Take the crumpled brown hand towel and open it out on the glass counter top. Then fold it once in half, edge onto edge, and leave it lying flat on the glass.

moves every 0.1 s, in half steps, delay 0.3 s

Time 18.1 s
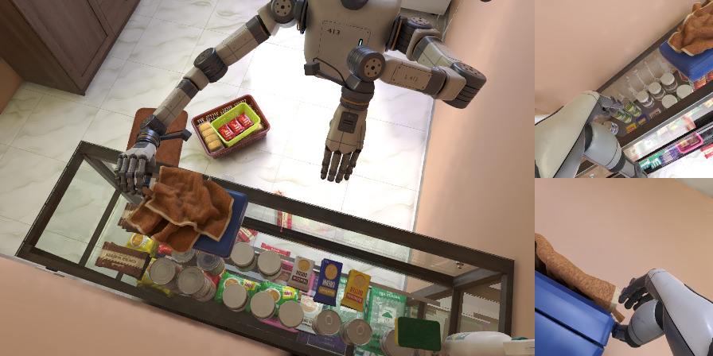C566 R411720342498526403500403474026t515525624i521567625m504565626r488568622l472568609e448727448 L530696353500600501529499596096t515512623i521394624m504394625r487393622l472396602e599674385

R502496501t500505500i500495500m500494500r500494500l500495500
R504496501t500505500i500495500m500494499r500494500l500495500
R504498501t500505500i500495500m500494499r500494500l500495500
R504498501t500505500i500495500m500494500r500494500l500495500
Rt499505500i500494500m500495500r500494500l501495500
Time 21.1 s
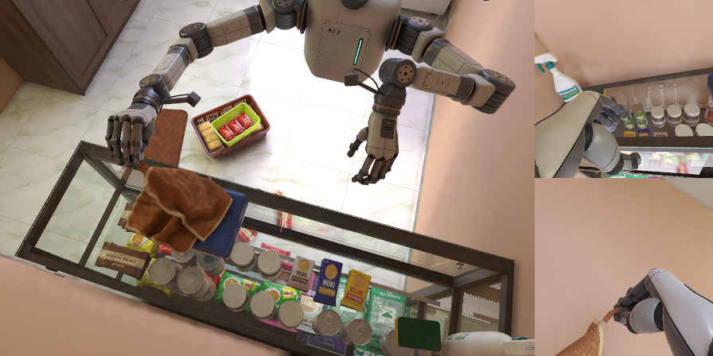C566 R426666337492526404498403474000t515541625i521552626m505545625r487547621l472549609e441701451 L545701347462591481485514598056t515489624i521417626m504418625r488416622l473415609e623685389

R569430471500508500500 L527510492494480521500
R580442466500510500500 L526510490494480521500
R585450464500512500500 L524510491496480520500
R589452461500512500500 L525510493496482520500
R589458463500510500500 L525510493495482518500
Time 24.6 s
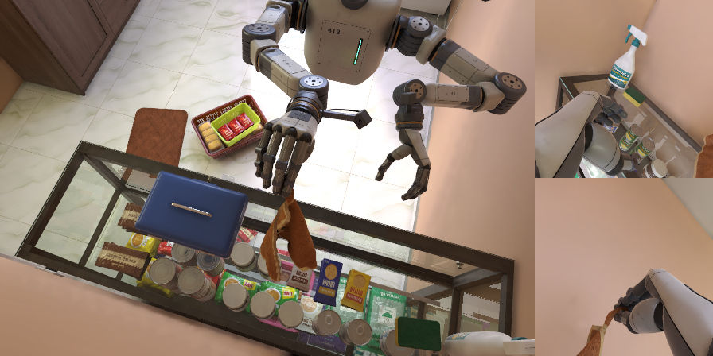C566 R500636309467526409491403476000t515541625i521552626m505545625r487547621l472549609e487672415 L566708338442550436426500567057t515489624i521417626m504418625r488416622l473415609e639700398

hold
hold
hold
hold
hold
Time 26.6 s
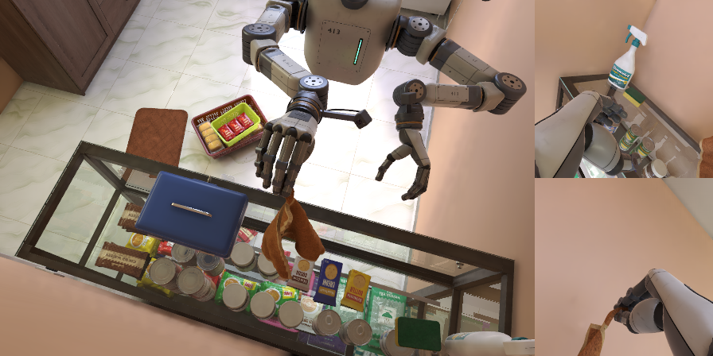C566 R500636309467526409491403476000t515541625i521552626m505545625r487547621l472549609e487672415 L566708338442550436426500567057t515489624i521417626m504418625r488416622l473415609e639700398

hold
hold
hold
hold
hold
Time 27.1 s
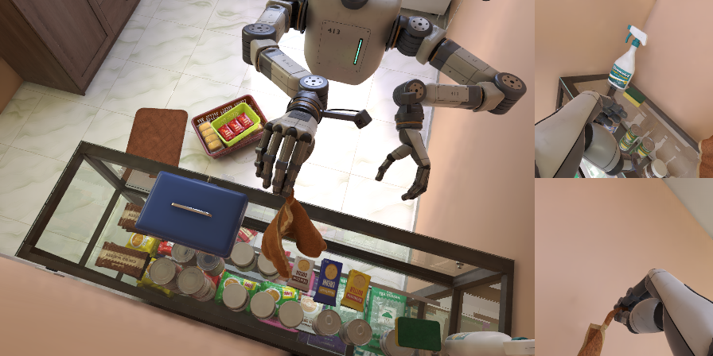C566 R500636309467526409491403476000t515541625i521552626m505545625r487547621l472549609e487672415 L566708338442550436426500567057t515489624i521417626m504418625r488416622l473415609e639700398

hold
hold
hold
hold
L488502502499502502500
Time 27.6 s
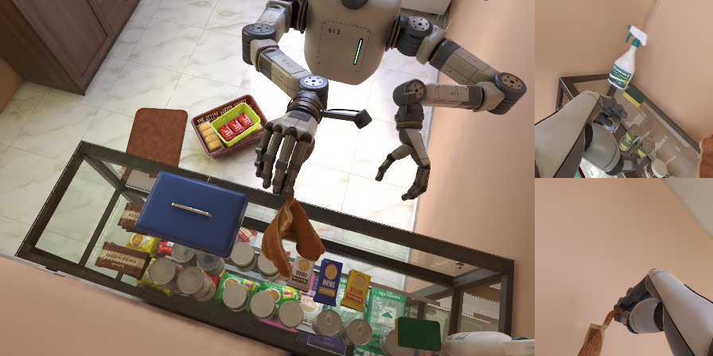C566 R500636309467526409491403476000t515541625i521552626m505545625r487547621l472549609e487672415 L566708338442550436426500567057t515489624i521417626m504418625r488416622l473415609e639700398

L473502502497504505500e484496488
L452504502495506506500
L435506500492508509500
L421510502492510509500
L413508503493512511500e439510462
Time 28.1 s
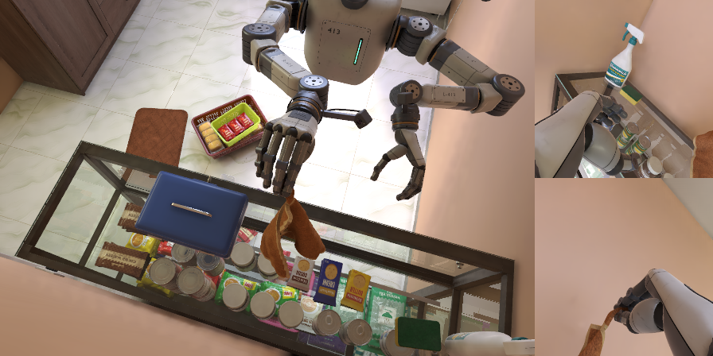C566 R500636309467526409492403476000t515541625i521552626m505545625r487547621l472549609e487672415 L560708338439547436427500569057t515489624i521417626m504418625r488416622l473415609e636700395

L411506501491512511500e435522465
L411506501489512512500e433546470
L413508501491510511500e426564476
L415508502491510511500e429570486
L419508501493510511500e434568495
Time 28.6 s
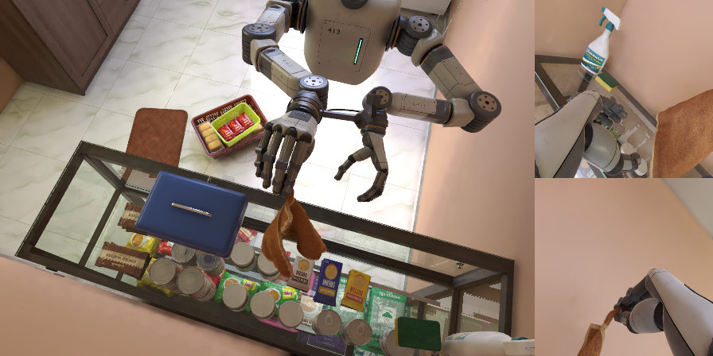C566 R500636309467526409491403476000t515541625i521552626m505545625r487547621l472549609e487672415 L537710338429536439435500576057t515489624i521417626m504418625r488416622l473415609e619706385

L427506501493510511500e440556501
L448504501494506508500e457534502
L467502501495504504500
R502500499 L485502500
hold
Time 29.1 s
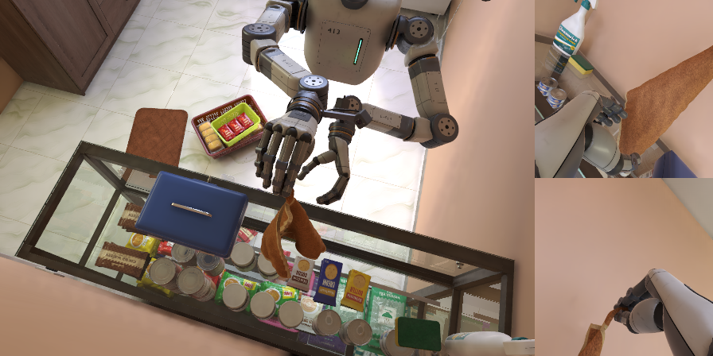C566 R500636309467526409491403475000t515541625i521552626m505545625r487547621l472549609e487672415 L516712339421525444442500581057t515489624i521417626m504418625r488416622l473415609e602722383

L500500500
hold
hold
hold
hold
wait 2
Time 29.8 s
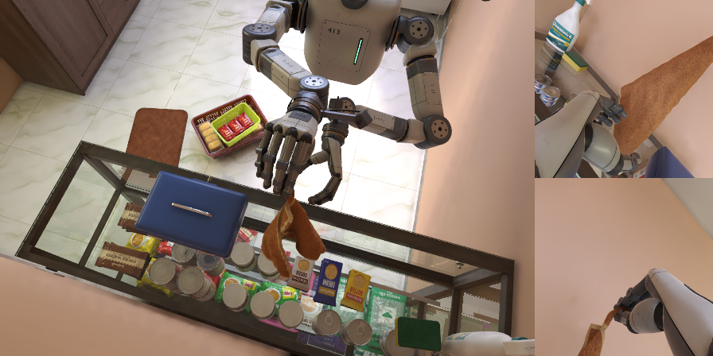C566 R500636309467526409491403476000t515541625i521552626m505545625r487547621l472549609e488672415 L514712339421524444443501582057t515489624i521417626m504418625r488416622l473415609e600722383

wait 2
R500496500 L503502497501502502500
R500490500498498501500 L505504494501504502500
R505482503496496501500 L508508491499508502500
R505476503496494501500 L511510486499510502500e530516510
R507470504496494501500 L518512482499512502500e536526516
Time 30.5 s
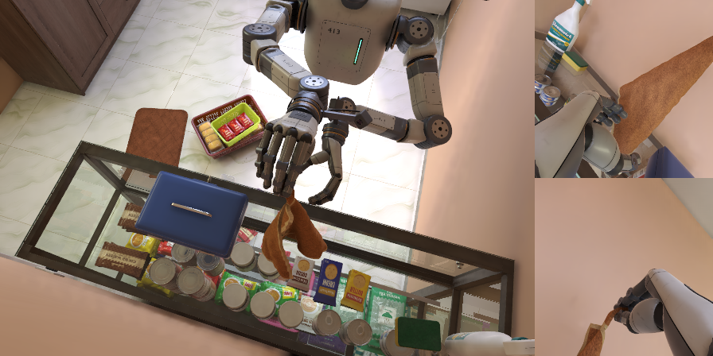C566 R500635309467526409492403476000t515541625i521552626m505545625r487547621l472549609e488672415 L514712338420524445443500582057t515489624i521417626m504418625r488416622l473415609e602722384

R507466504494492502500 L519516480497516503500e542516517
R507462504494492502500 L519516480497518503500
R507462504494492502500 L518516478497516505500
R507466504494492502500 L517514480497514505500
R505474503496494501500 L512512486499512502500
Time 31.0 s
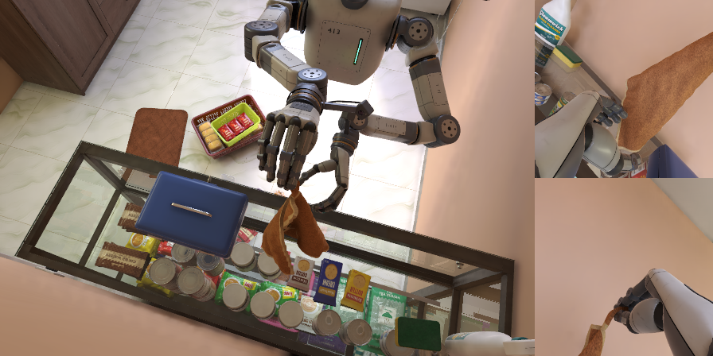C566 R502627309472521406494402479000t515541625i521552626m505545625r487547621l472549609e490669416 L518716335413521455454500589057t515489624i521417626m504418625r488416622l473415609e612726387

R503482503496496501500 L509508489500508500500
R502488501 L507506494500504500500
R500494500 L503504497
R502498499
hold
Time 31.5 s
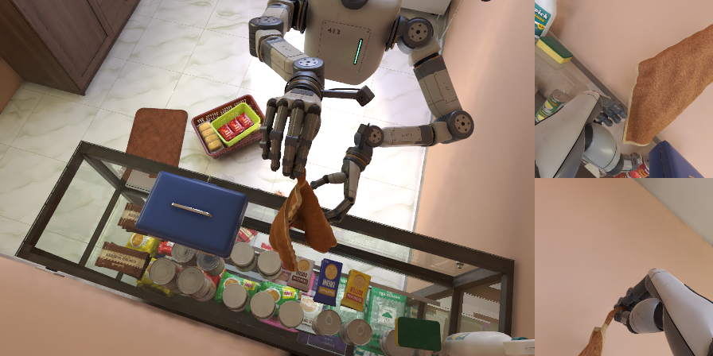C566 R503620310477517404497402483000t515541625i521552626m505545625r487547621l472549609e492668416 L521719331408518464464500593057t515489624i521417626m504418625r488416622l473415609e619726390

hold
hold
hold
hold
hold
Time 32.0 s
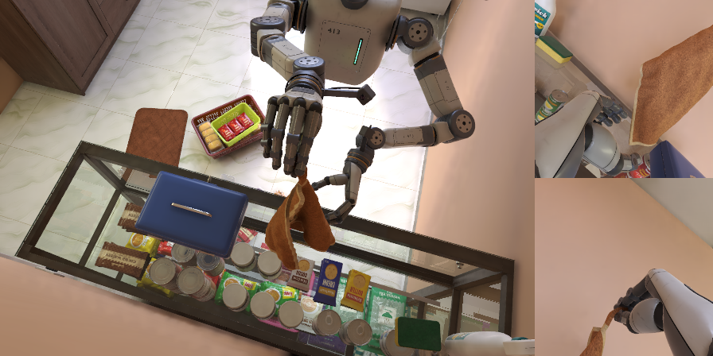C566 R504620310477517404497401483000t515541625i521552626m505545625r487547621l472549609e493667416 L522719331408518464464500593057t515489624i521417626m504418625r488416622l473415609e619726390

hold
hold
hold
hold
hold
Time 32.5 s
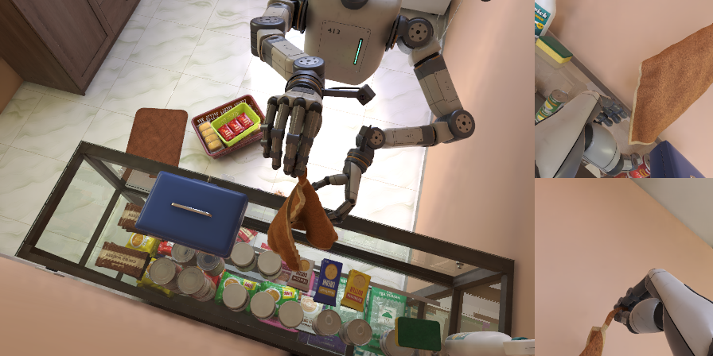C566 R504620310477517404497402483000t515541625i521552626m505545625r487547621l472549609e493668416 L522719331408518464464500593057t515489624i521417626m504418625r488416622l473415609e619726390

hold
hold
hold
hold
hold
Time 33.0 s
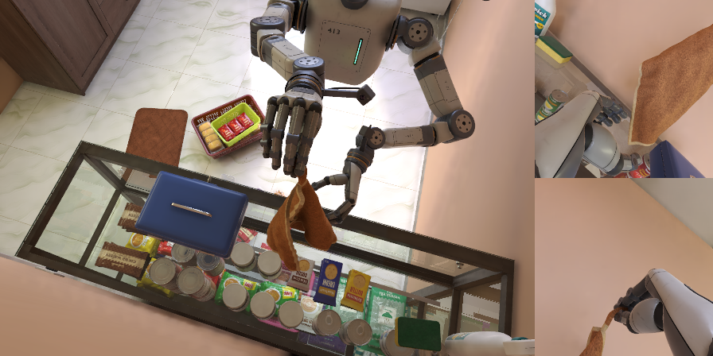C566 R504620310477517404496402483000t515541625i521552626m505545625r487547621l472549609e493668416 L521719331408518464464500593057t515489624i521417626m504418625r488416622l473415609e619726390

hold
hold
hold
hold
hold
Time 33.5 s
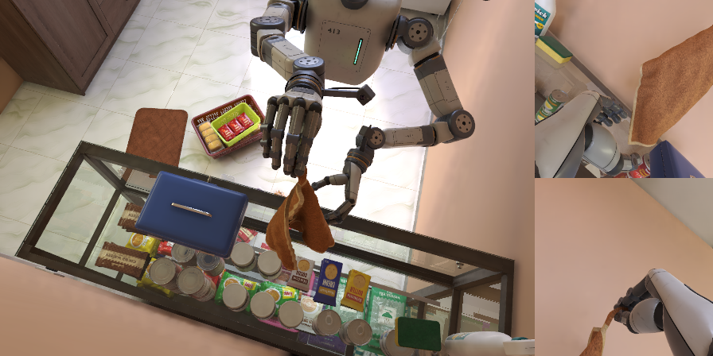C566 R504620310477517404496402483000t515541625i521552626m505545625r487547621l472549609e493668416 L521719331408518464464500593057t515489624i521417626m504418625r488416622l473415609e619726390

hold
hold
hold
L500500500500502500500
L498504494500506500500
L496508487500510500500
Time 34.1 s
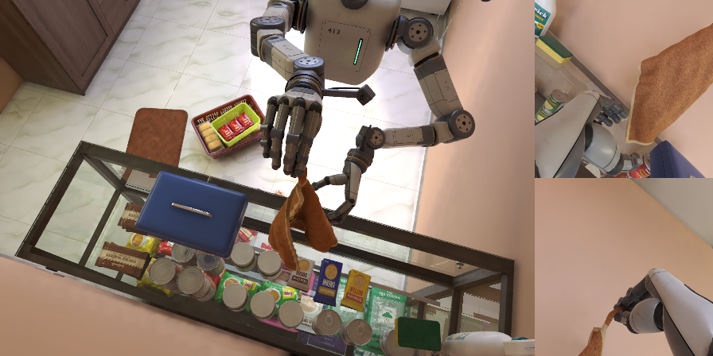C566 R504620310477517404496402483000t515541625i521552626m505545625r487547621l472549609e493668416 L522719331408518464464500593057t515489624i521417626m504418625r488416622l473415609e619726390

L493516475500516500500
L490522465500524500500
L486524460500530500500
L482520460500530500500
L475514466500526500500
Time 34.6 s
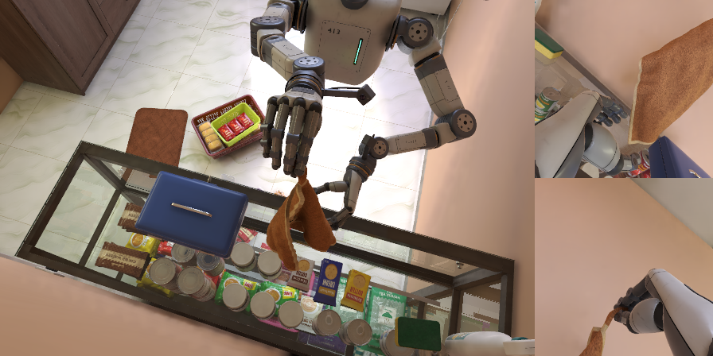C566 R504620310477517404496402483000t515541625i521552626m505545625r487547621l472549609e493668416 L520722326404518477476500597057t515489624i521417626m504418625r488416622l473415609e619725390

L471508471499522498500
L470504482499516498500
L471500492500512500500
L471502502500508500500
L475500505500504500500
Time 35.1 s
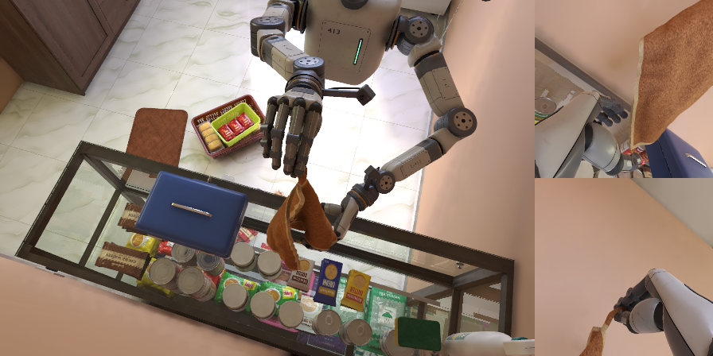C566 R504620310477517404496402483000t515541625i521552626m505545625r487547621l472549609e493668416 L513726318402518499499500600057t515489624i521417626m504418625r488416622l473415609e613715384

L481500506
L488500502
hold
L498500501500502500500
hold
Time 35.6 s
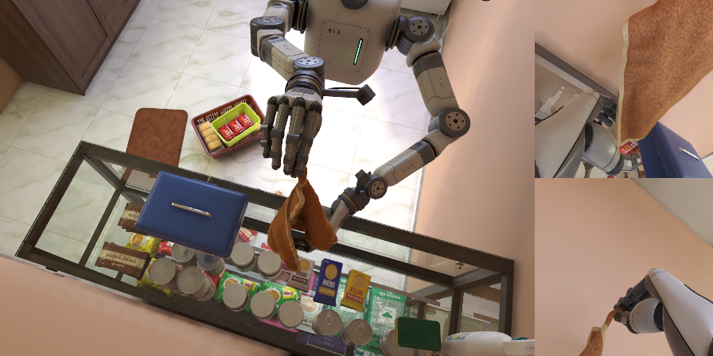C566 R504620310477517404497402483000t515541625i521552626m505545625r487547621l472549609e493668416 L507726319402517503503500600057t515489624i521417626m504418625r488416622l473415609e608714383

L502500499500500500500
hold
L500500500
Lt500496500i500503500m500504500r500504500l500504500
Lt500494500i500505500m500505500r500505500l500506500
Lm500505500r500505500l500505500
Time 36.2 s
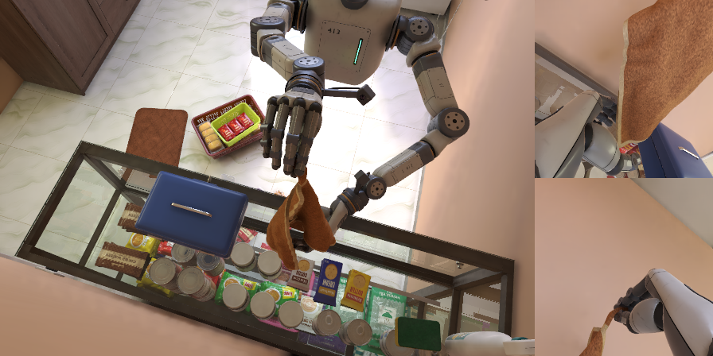C566 R504620310477517404496402483000t515541625i521552626m505545625r487547621l472549609e493668416 L507726319402517503504500600057t515489624i521417626m504418625r488416622l473415609e608713382

Lt500496500i500505500m500505500r500505500l500505500
Lt500496500i500505500m500505500r500505500l500506500
Lt500496500i500505500m500505500r500505500l500505500
Lt500496500i500506500m500505500r500505500l500505500
Lt500496500i500506500m500505500r500505500l500505500
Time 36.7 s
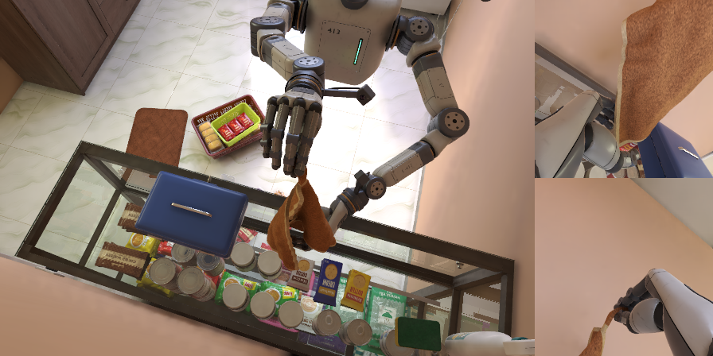C566 R504620310477517404496402483000t515541625i521552626m505545625r487547621l472549609e493668416 L507726319402517503504500600042t515482624i521425626m504425625r488424622l473424609e608713382

Lt500496500i500506500m500505500r500505500l500505500
Lt500496500i500506500m500505500r500505500l500505500
Lt500496500i500506500m500505500r500505500l500505500
Lt500496500i500506500m500505500r500505500l500505500
Lt500495500i500506500m500505500r500505500l500505500
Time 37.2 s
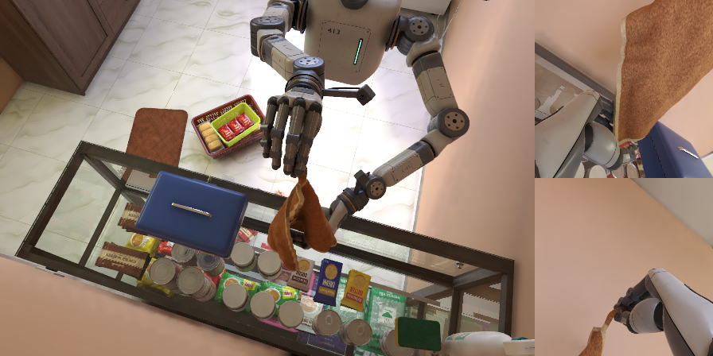C566 R504620310477517404496402483000t515541625i521552626m505545625r487547621l472549609e493668416 L507726319402517503504500600027t515476624i521434626m504434625r488432622l472432609e608713382

Lt500495500i500506500m500505500r500505500l500505500
Lt500495500i500506500m500505500r500505500l500505500
Lt500495500i500506500m500505500r500505500l500505500
Lt500495500i500507500m500505500r500505500l500505500
Lt500495500i500507499m500506500r500505500l500505500
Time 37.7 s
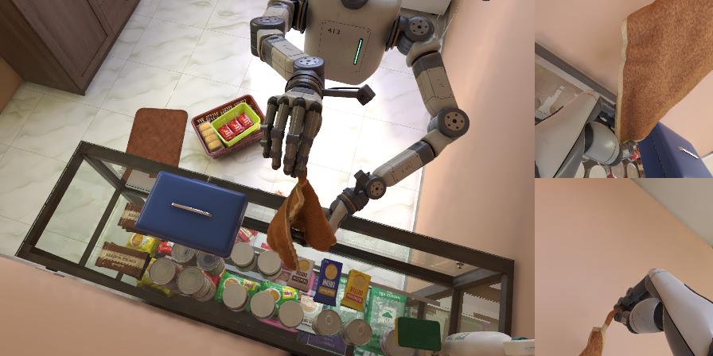C566 R504620310477517404496402483000t515541625i521552626m505545625r487547621l472549609e493668416 L507726319402517503504500600012t515469624i521443626m504442626r488440622l472440609e608713382

Lt500495500i500506499m500506500r500505500l501505500
Lt500494500m500506500r500506500l501505500
Lt500493499m500505499r500506500l500505500
Lt500492498i499504499m500503499l500503500
Lt502476491i498514495m500507496
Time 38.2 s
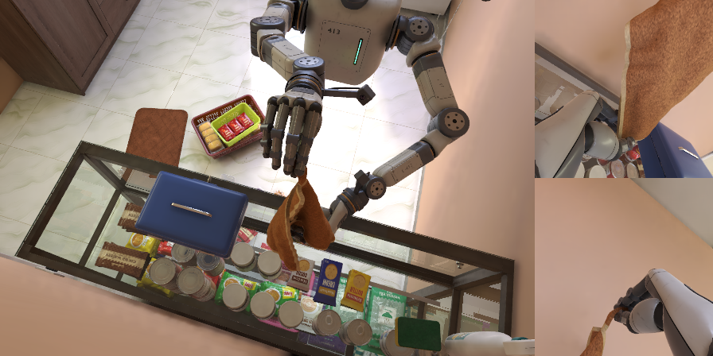C566 R504620310477517404496402483000t515541625i521552626m505545625r487547621l472549609e493668416 L507726319402517503504500600001t515465625i521449626m504450626r488448622l473448609e608713382

Lt505462481i497522489m501511493
Lt506456475i497525487m502513492r500501500
hold
Lm502511494
hold
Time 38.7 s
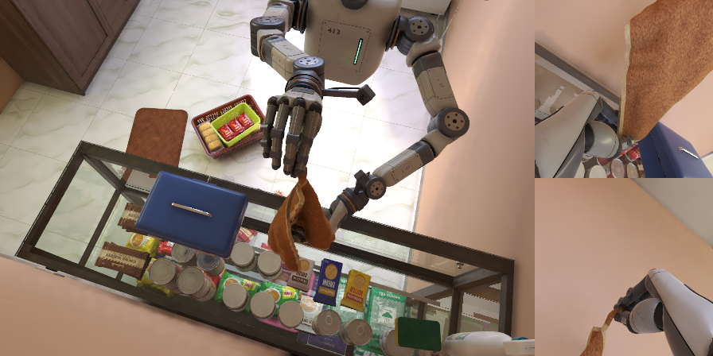C566 R504620310477517404496402483000t515541625i521552626m505545625r487547621l472549609e493668416 L507726319402517503504500600000t515462625i522450626m503452625r488453622l472451609e608713382

hold
Lm500512493
hold
R499504504 L507496502501498496500
R499510511502500499500e476494509 L518490503502496491500t506458476m501512493
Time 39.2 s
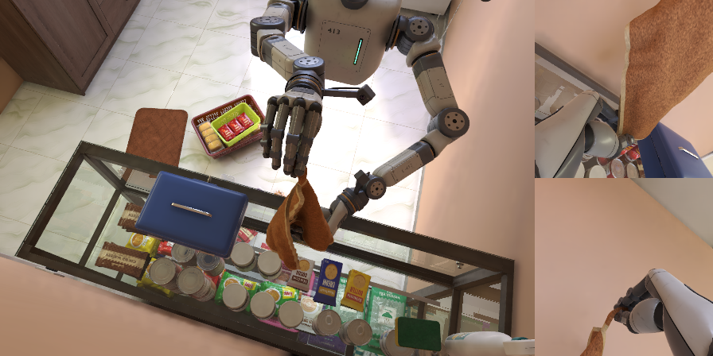C566 R504620310477517404496402483000t515541625i521552626m505545625r487547621l472549609e493668416 L507726319402517503504500600000t515461625i522450626m505452625r488453622l472451609e608713382

R499518519504500499500 L535482506501494483500
R500526527506500498500 L551476510501492477500e545416505
R500532534508502498500 L564470512502490470500i496526487e544388516
R499536538510502497500 L570468512502488466500
R501540539510502497500 L576468511502486464500
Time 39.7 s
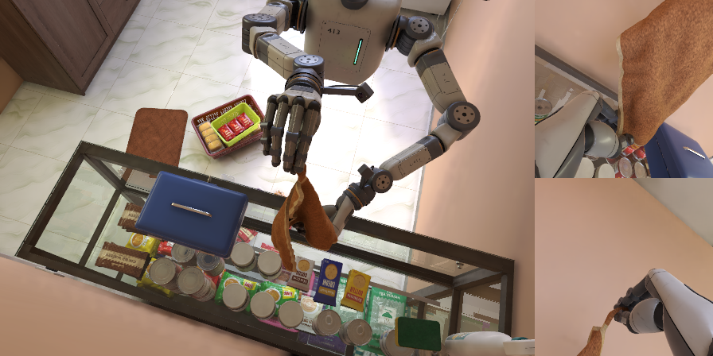C566 R504623314477520405496402481000t515541625i521552626m505545625r487547621l472549609e484667419 L515722320404528499499499600000t515461625i522449626m505452625r488453622l472451609e615702383

R501540539510502497500 L576466511502486464500e527402542
R499540538510502499500 L574468509502488464500e529432541
R498538536510502499500 L572468510502492466500e532460536
R497538532508502498500 L567470509499500467500e536488529
R495540531508502498500 L563470508497508468500e536506523
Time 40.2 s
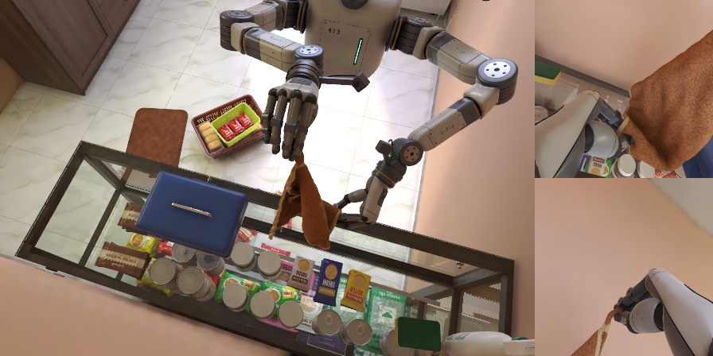C566 R503634325476528407493404473000t515541625i521552626m505545625r487547621l472549609e472669424 L536714322418557488485499599000t515461625i522450626m505452625r488453622l472451609e624676393

R492540529510502497500 L560470505495516470500e532512518
R492538529510502497500 L556472504494522473500e528508517
R491538528508502498500 L554474505492526473500e521506515
R491540526508502498500 L556474504492526473500e517504514
R491542526510502499500 L557472502492526473500
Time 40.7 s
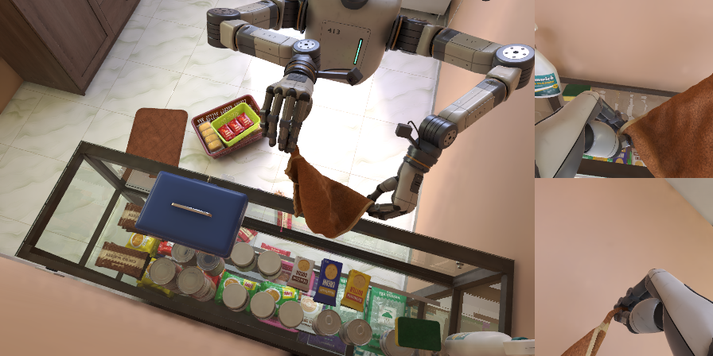C566 R502645334475535410490406466000t515541625i521552626m505545625r487547621l472549609e465671428 L554706325436577492494505600000t515461625i522450626m505452625r488453622l472451609e633676399

R491540528510500499500 L555472502492526473500
R490540528510500497500 L556474504492526473500
R489538526508502498500 L554476505492526473500
R491538526508502498500 L556476504492524473500
R491540526510502497500e484506515 L555476502492524473500
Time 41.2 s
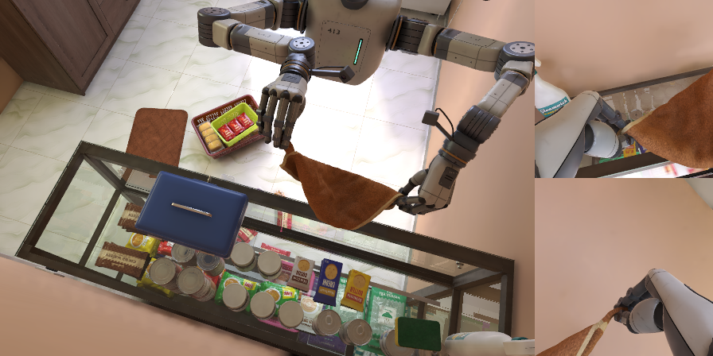C566 R499657341475543413488410459000t515541625i521552626m505545624r487547621l472549609e459674432 L570700326456590500520510597000t515461625i522450626m505452625r488453622l472451609e637676402

R490542522508502498500e486506515 L545486497493520475500
R491542511506502498500 L535500490493516477500
R490546495506500498500 L518522476495508483500
R490548482506500498500 L502544464496500487500
R490550474 L491562455495494489500e482504480
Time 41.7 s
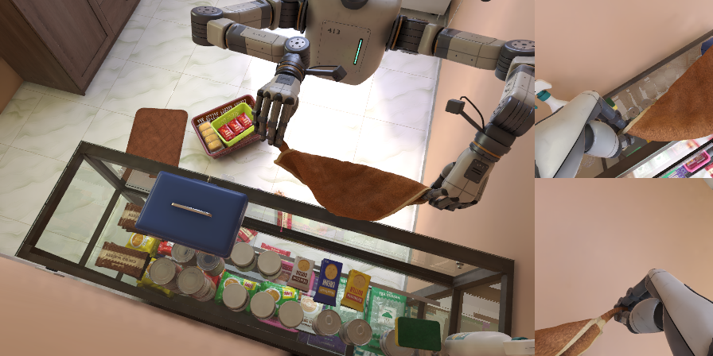C566 R496668347474549416486413454000t515541625i521552626m505545624r487547621l472549609e454678435 L584696326478598500541509591000t515461625i522450626m505452625r488453622l472451609e636675402

R491550469502500499500 L485568450496492493500e477504478
R490552467502500499500 L483570449496490493500
R490552465502500499500 L481572449496490493500
R488550466e503522489 L481570449494490493500
R488550468502500499500e505520488 L483572449494490493500
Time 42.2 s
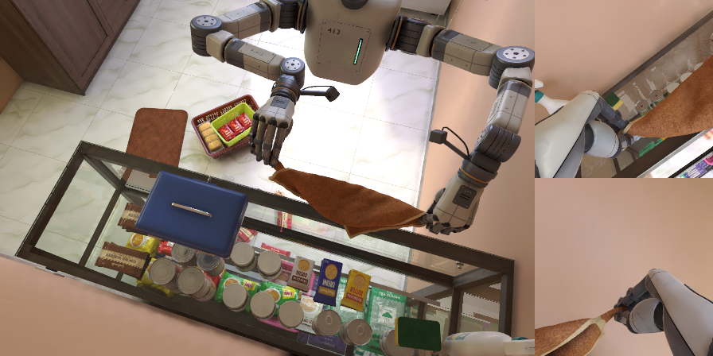C566 R494682340475551418485414451000t515541625i521552626m505545624r487547621l472549609e454684432 L582712314488599496538508592000t515461625i522450626m505452625r488453622l472451609e630677396

R491548469e505522488 L484568453496492493500
R492544473502500499500e507520488 L486560458496492495500
R494532479 L488546468496494495500
R496520487 L492530479497496497500
R498510494 L495514489
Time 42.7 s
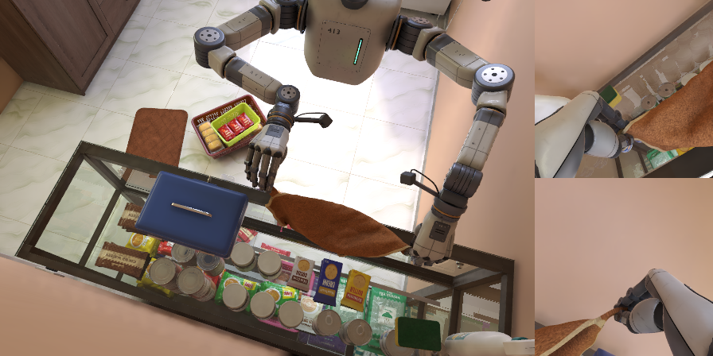C566 R491695332475553419485415449000t515541625i521552626m505545624r487547621l472549609e455691429 L578730301495599491531510595000t515461625i522450626m505452625r488453622l472451609e619682388

hold
hold
R500500500
hold
hold
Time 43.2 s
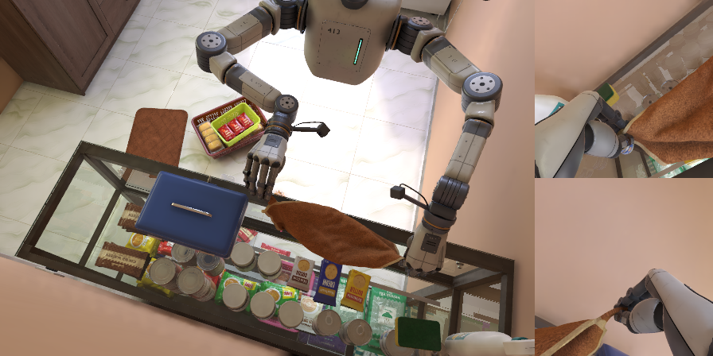C566 R490698330475553419485415449000t515541625i521552626m505545624r487547621l472549609e455692428 L577734298497599490530511595000t515461625i522450626m505452625r488453622l472451609e616684386

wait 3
R502494506 L504488505
R503488512502498499500 L506472513
R506478521504494499500 L512448526499498498500
R506470527504494499500 L515428535
R508464533504492499500 L516414541e530458531
R511464536506492498500 L518410545e529458533
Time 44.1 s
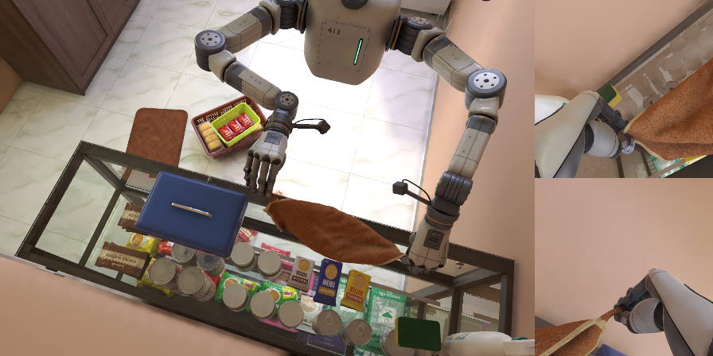C566 R491696332477554419485416448000t515541625i521552626m505545624r487547621l472549609e454691430 L578728301497599490529511595000t515461625i522450626m505452625r488453622l472451609e619681388

R513464542506492498500 L519412551e532466536
R512470547506492500500 L523422558e536474537
R515484556508490500500 L524444568500500500500e547486545
R518494568508490498500 L528464579498500499500e558500549
R520506580506490498500 L531484589498500499500e567516555
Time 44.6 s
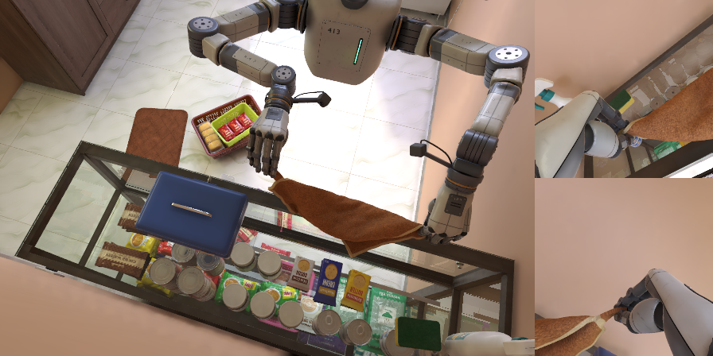C566 R494687343483558420489419443000t515541625i521552626m505545624r487547621l472549609e450685437 L583705314497599490529511595000t515461625i522450626m505452625r488453622l472451609e629672398

R521514584506490500500 L530496593498500501500e568534553
R518526574506492500500 L528514586498500501500e559552543
R516538560506494498500 L525528570498500501500
R510556541504496499500e488518516 L518550545
R504568522e491526505 L509568522
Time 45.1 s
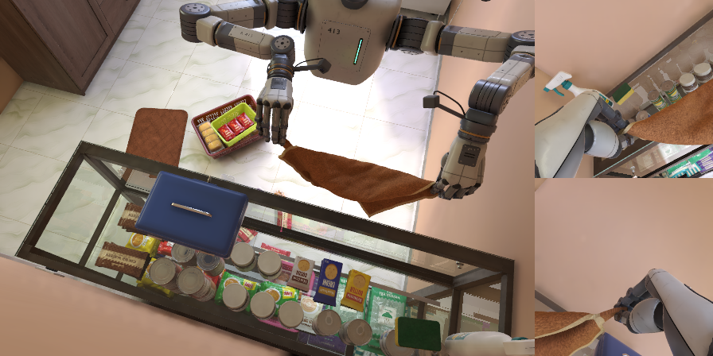C566 R500689364491563423493422438000t515541625i521552626m505545624r487547621l472549609e444685448 L590701337496599487529514595000t515461625i522450626m505452625r488453622l472451609e646678411

R501576502502498499500e496536495 L501582504
R497574488e500538492 L495580489
R492556473500502500500 L489564470
R487536458498502501500 L483546451
R483518442498502501500 L478532433
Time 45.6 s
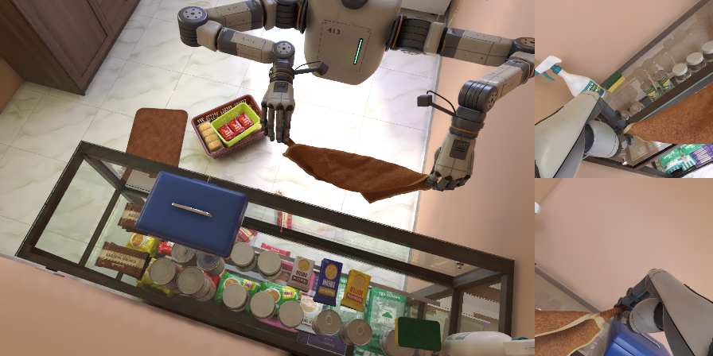C566 R501707368493564424494423436000t515542625i521552626m505545624r487547621l472549609e442693449 L592719343496599487529514595000t515461625i522450626m505452625r488453622l472451609e652689416

R478504433498502501500 L476522426
R477498430496504501500e512500476 L475516422
R477500430496504499500e515498473 L472516421499500502500
R479500429496502499500e515502473 L471516417
R479498431496502501500e518506470 L474516418
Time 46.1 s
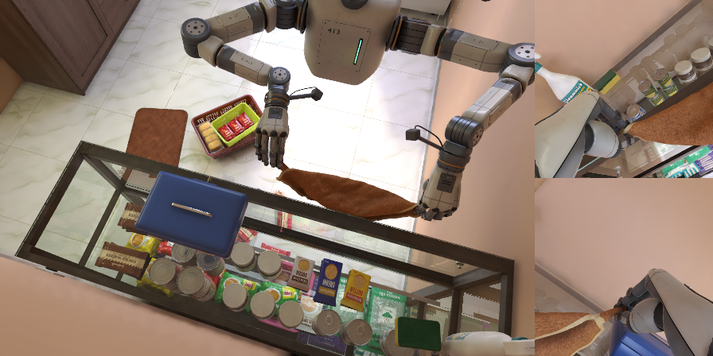C566 R496712353491562422493422438000t515541625i521552626m505545624r487547621l472549609e444696443 L587728325497599487529513595000t515461625i522450626m505452625r488453622l472451609e642683404

R479498429494504502500e518504470 L474516418500500500500
R479500431 L474516420
R479500435496502499500 L475514424
R481498443496504499500 L478510432
R487498458 L483508451
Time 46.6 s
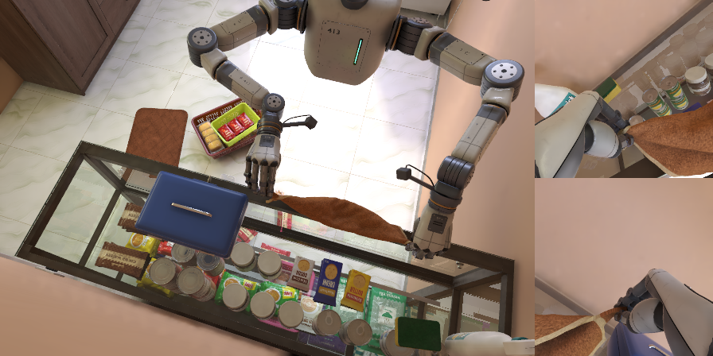C566 R490712333488559420492420441000t515541625i521552626m505545624r487547621l472549609e449697435 L580733303497599487529513595000t515461625i522450626m505452625r488453622l472451609e624683390

R493500475 L489506470499500502500
R497500488498500501500 L496502487
L498500494
hold
hold
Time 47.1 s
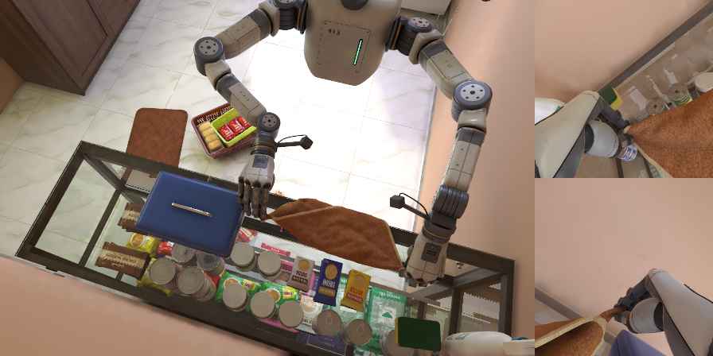C566 R487712323487558419491418443000t515542625i521552626m505545624r487547621l472549609e453699430 L577735292496599487529514595000t515461625i522450626m505452625r488453622l472451609e611689383

hold
hold
hold
hold
hold
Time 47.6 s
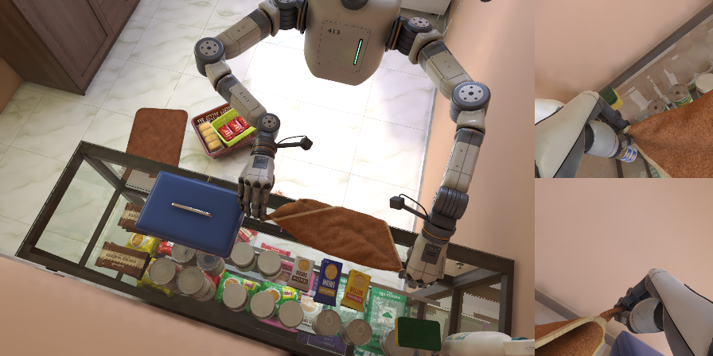C566 R487712323487557419491418443000t515542625i521552626m505545624r487547621l472549609e453699430 L576735291496599486529514595000t515461625i522450626m505452625r488453622l472451609e611689383

hold
hold
hold
hold
hold
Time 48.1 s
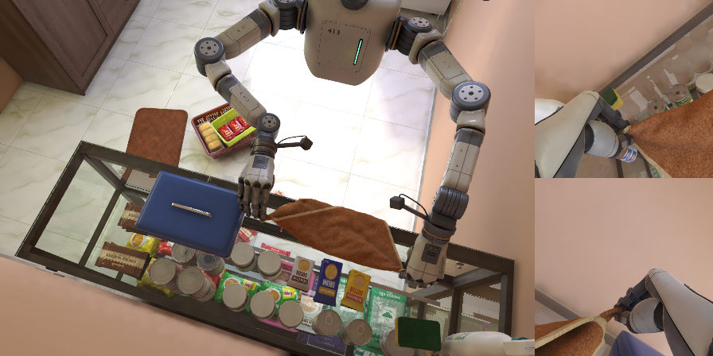C566 R487712323487557419491418443000t515542625i521552626m505545624r487547621l472549609e453699430 L576735291496599486529514595000t515461625i522450626m505452625r488453622l472451609e611689383

hold
hold
hold
hold
hold
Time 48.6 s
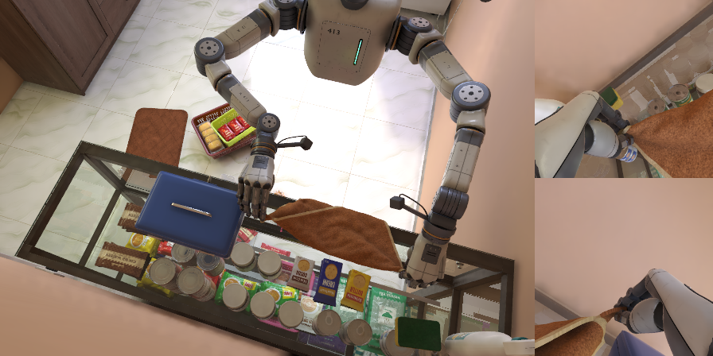C566 R487712323487557419491418443000t515542625i521552626m505545624r487547621l472549609e453699430 L576735291496599486529514595000t515461625i522450626m505452625r488453622l472451609e611689383

hold
hold
R503504495 L497500497498500501500
R505508490 L493502492494500502500
R508512485e512498486 L492506486490500503500
R509514483 L489506483488500503500
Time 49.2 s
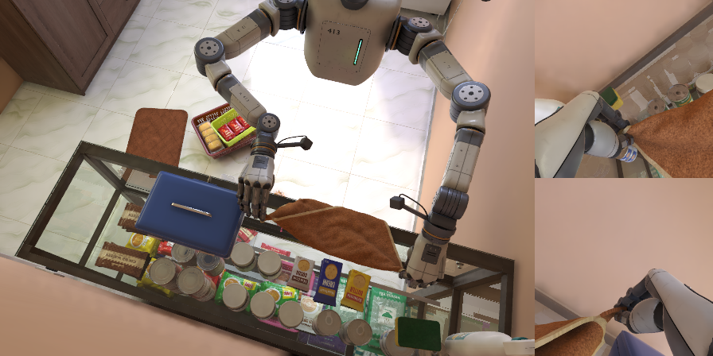C566 R487712323487557419491418443000t515542625i521552626m505545624r487547621l472549609e453699430 L576735291496599486529514595000t515461625i522450626m505452625r488453622l472451609e611689383

R508514483 L491506484490500503500
R507512488 L492504488492500502500
hold
hold
R500500500
